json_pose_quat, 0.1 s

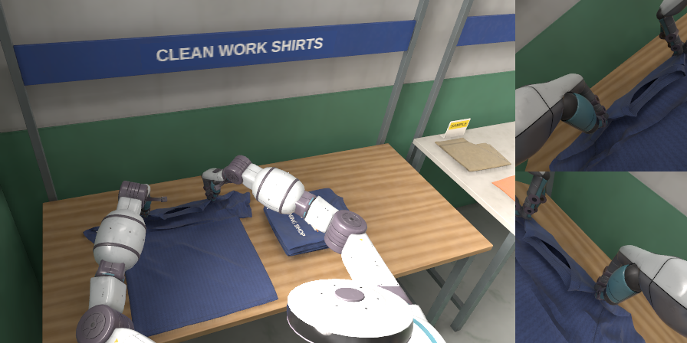R 1048 40 71, 8 3 -100, 92 39 8, 0, tips 19 47 154, 30 61 154, 6 62 154. L 1017 310 81, 9 -2 -100, -99 14 -9, 0, tips 22 -49 153, 30 -59 154, 7 -61 155. Base. Camera -228 403 1262, 72 -32 -62, -34 -94 8
{"right": {"position": [1.048, 0.040, 0.071], "rotation": [0.025, 0.551, 0.833, 0.034], "gripper": 0.000, "thumb": [0.019, 0.047, 0.154], "index": [0.030, 0.061, 0.154], "middle": [0.006, 0.062, 0.154]}, "left": {"position": [1.017, 0.310, 0.081], "rotation": [0.030, -0.654, 0.755, -0.036], "gripper": 0.000, "thumb": [0.022, -0.049, 0.153], "index": [0.030, -0.059, 0.154], "middle": [0.007, -0.061, 0.155]}, "base": [0.000, 0.000, 0.000]}

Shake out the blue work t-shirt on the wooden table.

{"right": {"position": [1.051, 0.041, 0.072], "rotation": [0.028, 0.556, 0.830, 0.036], "thumb": [0.026, 0.081, 0.140], "index": [0.028, 0.040, 0.145], "middle": [0.007, 0.052, 0.149]}, "left": {"position": [1.021, 0.311, 0.084], "rotation": [0.035, -0.655, 0.754, -0.038], "thumb": [0.025, -0.079, 0.140], "index": [0.028, -0.040, 0.145], "middle": [0.007, -0.051, 0.149]}}
